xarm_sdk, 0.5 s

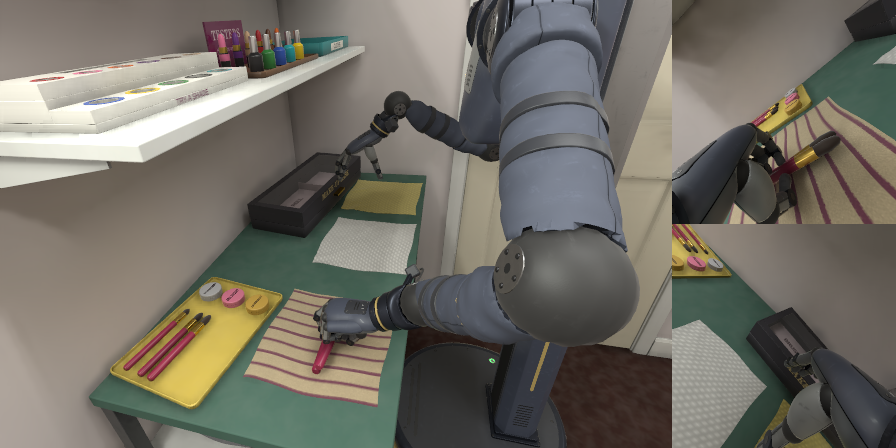R 384 -192 613, 0 0 -100, 99 16 0, 96, tips 15 -12 123, 21 106 124, 4 106 125, -13 107 122, -28 104 102. L 348 292 472, 37 -2 -93, -93 4 -37, 3, tips 17 -33 106, 18 -59 107, 7 -44 65, -10 -42 57, -22 -41 52. Base. Camera 184 770 1021, 24 -83 -50, -97 -25 -6
right.set_servo_cartesian([384.3, -192.3, 613.5, 179.9, 0.0, 99.5])
right.set_gripper_position(850)
right.move_thumb(14.9, -12.1, 123.1)
right.move_index(21.1, 105.7, 124.2)
right.move_middle(3.9, 106.4, 125.3)
right.move_ring(-12.6, 106.7, 121.6)
right.move_little(-28.2, 104.4, 102.2)
left.set_servo_cartesian([347.9, 292.2, 471.8, -158.1, -0.3, -92.9])
left.set_gripper_position(28)
left.move_thumb(17.1, -33.1, 106.3)
left.move_index(18.3, -58.6, 107.3)
left.move_middle(6.5, -44.1, 64.7)
left.move_ring(-9.7, -42.0, 57.1)
left.move_little(-21.7, -41.3, 51.9)
base.move(0.0, 0.0, 0.0)

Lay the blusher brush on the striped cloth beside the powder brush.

right.move_thumb(14.9, -12.0, 123.1)
right.move_index(21.1, 105.6, 124.3)
left.set_servo_cartesian([348.0, 292.3, 471.7, -158.1, -0.3, -92.9])
left.set_gripper_position(90)
left.move_thumb(17.2, -27.8, 107.8)
left.move_index(18.2, -62.4, 107.8)
left.move_middle(6.5, -44.2, 64.6)
left.move_ring(-9.9, -41.4, 57.8)
left.move_little(-21.4, -41.3, 51.8)
